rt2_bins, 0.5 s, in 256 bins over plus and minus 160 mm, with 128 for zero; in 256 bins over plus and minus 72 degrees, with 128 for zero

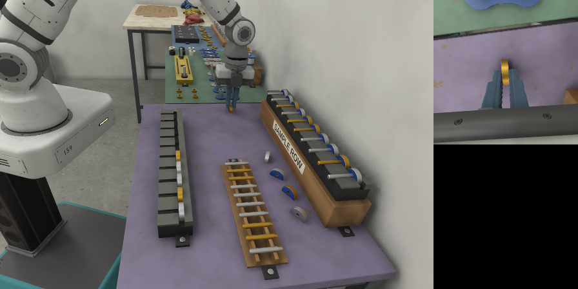R 529 284 25, -1 0 -100, 93 36 -1, 9. Camera 653 -493 404, -17 81 -57, 97 25 7

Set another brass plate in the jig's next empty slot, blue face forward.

0 118 91 171 128 128 129 255
